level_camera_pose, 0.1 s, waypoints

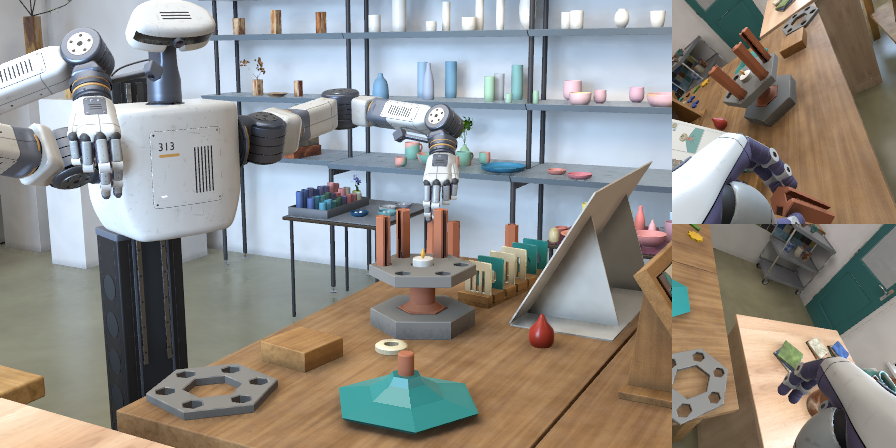R -356 228 1401, 0 100 0, 29 0 -96, 67, tips 15 6 124, 24 88 125, 7 88 126, -10 41 66, -21 39 59. L 211 407 2005, 0 100 0, 19 0 98, 21, tips 16 -28 124, 23 -63 125, 6 -64 125, -10 -40 58, -22 -40 53. Base. Camera 547, 0 21 98, 100 2 0
R411557600500600500529500404067t500500500i500500500m500500500r500500500l500500500 L553602751500600500519500598021t500500500i500500500m500500500r500500500l500500500 B500500500

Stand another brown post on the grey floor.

R411557600500600500529500404068r500500499 L553586729500600500493500600006t501484496i499505499m500508497r500498498l500500499
